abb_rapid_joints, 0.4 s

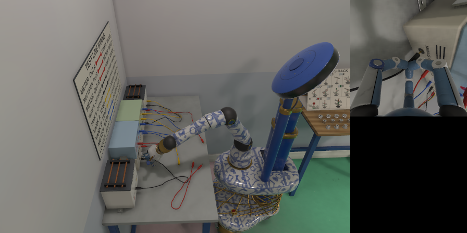R joints -38 25 -21 90 -30 42 97, 647 113 35, 58 -28 -77, 35 -76 54, 0, tips 0 -9 133, 6 3 130, -7 6 133. Torso joints 289. Base. Camera 459 1096 1134, 1 -78 -63, -100 1 -3
MoveAbsJ [-38.1,24.7,-21.0,89.9,-29.7,42.2,96.9], vmax, fine, tool0;
g_MoveTo 0.3;
Set_thumb [0.0,-8.7,132.7];
Set_index [5.6,3.1,129.9];
Set_middle [-7.2,5.8,133.2];
Set_torso [289.2];
Set_base [0.0,0.0,0.0];

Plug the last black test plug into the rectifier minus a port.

MoveAbsJ [-38.8,25.2,-22.1,90.4,-31.7,39.4,98.7], vmax, fine, tool0;
g_MoveTo 0.0;
Set_thumb [0.0,2.3,124.4];
Set_index [-3.6,-2.1,122.6];
Set_middle [7.8,-4.0,120.0];
